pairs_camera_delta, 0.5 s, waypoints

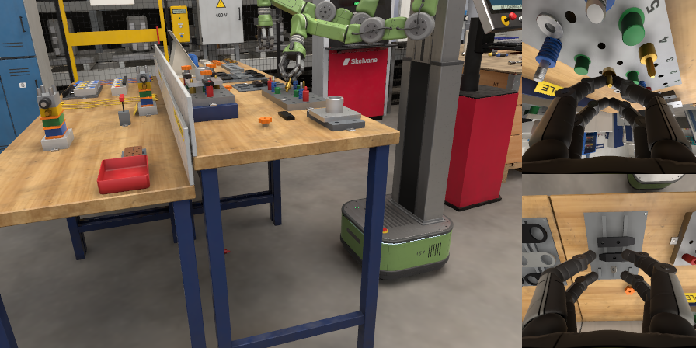R 23 -626 2005, 4 93 37, 28 34 -90, 36, tips 19 -26 146, 18 26 147, -18 26 147, -18 -26 146. L 115 -401 1685, -23 95 -20, 90 13 -42, 5, tips 18 11 147, 18 -10 146, -18 -5 146, -18 6 146. Base. Camera 1225, -4 -93 -37

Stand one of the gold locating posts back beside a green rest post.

R: position x=+0 y=+0 z=+0 grip=-1 thumb thumb_x=+0 thumb_y=+0 thumb_z=+0 index index_x=+0 index_y=+0 index_z=-1 middle middle_x=+0 middle_y=+0 middle_z=+0 ring ring_x=+0 ring_y=+0 ring_z=+0 | L: position x=-3 y=-14 z=-10 rotation rx=-0.1 ry=+0.0 rz=+0.0 grip=-5 thumb thumb_x=+0 thumb_y=-8 thumb_z=-3 index index_x=+0 index_y=+11 index_z=-5 middle middle_x=+0 middle_y=+10 middle_z=-4 ring ring_x=+0 ring_y=-10 ring_z=-4 | base forward=+0 left=+0 turn_left=+0.0
